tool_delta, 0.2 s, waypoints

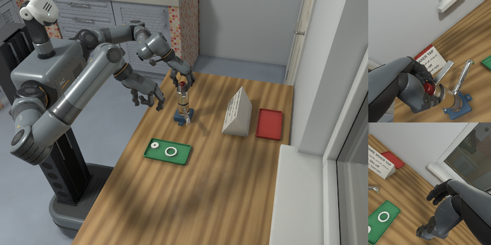R -153 722 843, 0 100 0, 97 0 -23, 64, tips 17 6 124, 27 86 125, 6 86 125, -13 40 67. L -43 879 1147, -1 100 0, -97 -1 25, 31, tips 16 -24 123, 26 -70 124, 6 -71 124, -13 -42 57. Base. Camera 1077, -3 70 72, 100 4 0

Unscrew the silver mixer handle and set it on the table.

R500498499500500500501t500501500i500500500m500500500r500500499 L500501475501500498486t508451475i498527490m500526488r500500500 B500500500
